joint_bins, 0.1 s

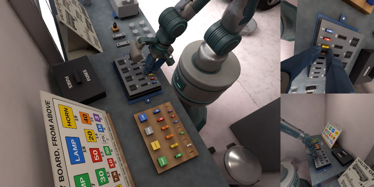R joints -10 -2 136 -1 30 93, 414 63 921, 26 3 -96, 96 12 27, 20. Torso joints 64. Camera 602 475 1524, -19 -45 -88, -96 26 7

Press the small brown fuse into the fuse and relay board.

128 127 128 128 129 128 91 128
